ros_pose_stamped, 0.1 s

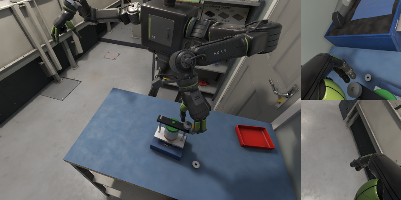R 437 -376 271, -1 0 -100, 92 -39 -1, 96, tips 15 -12 123, 24 105 124, 6 106 125, -10 40 66, -21 39 60. L 515 383 204, -1 0 -100, -40 -92 0, 37, tips 14 -21 124, 23 -72 125, 6 -73 125, -10 -42 59, -22 -41 53. Base. Camera 829 422 639, -57 -37 -74, -57 82 2
right_pose: {position: {x: 0.4373, y: -0.3759, z: 0.2705}, orientation: {x: -0.834, y: -0.552, z: 0.003, w: 0.004}}
right_gripper: {position: 0.0960}
right_thumb: {thumb_x: 0.0151, thumb_y: -0.0123, thumb_z: 0.1230}
right_index: {index_x: 0.0239, index_y: 0.1054, index_z: 0.1244}
right_middle: {middle_x: 0.0061, middle_y: 0.1063, middle_z: 0.1253}
right_ring: {ring_x: -0.0099, ring_y: 0.0397, ring_z: 0.0662}
right_little: {little_x: -0.0214, little_y: 0.0392, little_z: 0.0596}
left_pose: {position: {x: 0.5150, y: 0.3826, z: 0.2045}, orientation: {x: -0.979, y: 0.204, z: 0.003, w: 0.001}}
left_gripper: {position: 0.0371}
left_thumb: {thumb_x: 0.0139, thumb_y: -0.0207, thumb_z: 0.1241}
left_index: {index_x: 0.0235, index_y: -0.0723, index_z: 0.1251}
left_middle: {middle_x: 0.0056, middle_y: -0.0732, middle_z: 0.1255}
left_ring: {ring_x: -0.0099, ring_y: -0.0416, ring_z: 0.0586}
left_little: {little_x: -0.0223, little_y: -0.0405, little_z: 0.0529}
base: {forward: 0.0000, left: 0.0000, turn_left: 0.000}

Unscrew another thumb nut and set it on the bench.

right_pose: {position: {x: 0.4375, y: -0.3758, z: 0.2708}, orientation: {x: -0.833, y: -0.553, z: 0.003, w: 0.003}}
right_thumb: {thumb_x: 0.0149, thumb_y: -0.0120, thumb_z: 0.1231}
right_index: {index_x: 0.0231, index_y: 0.1056, index_z: 0.1243}
right_ring: {ring_x: -0.0099, ring_y: 0.0398, ring_z: 0.0661}
right_little: {little_x: -0.0212, little_y: 0.0385, little_z: 0.0601}
left_pose: {position: {x: 0.5139, y: 0.3825, z: 0.2039}, orientation: {x: -0.912, y: 0.411, z: 0.004, w: 0.001}}
left_gripper: {position: 0.0375}
left_thumb: {thumb_x: 0.0141, thumb_y: -0.0197, thumb_z: 0.1242}
left_index: {index_x: 0.0235, index_y: -0.0720, index_z: 0.1251}
left_middle: {middle_x: 0.0066, middle_y: -0.0733, middle_z: 0.1253}
left_ring: {ring_x: -0.0099, ring_y: -0.0408, ring_z: 0.0637}
left_little: {little_x: -0.0212, little_y: -0.0400, little_z: 0.0565}
base: {forward: -0.0001, left: -0.0001, turn_left: 0.000}
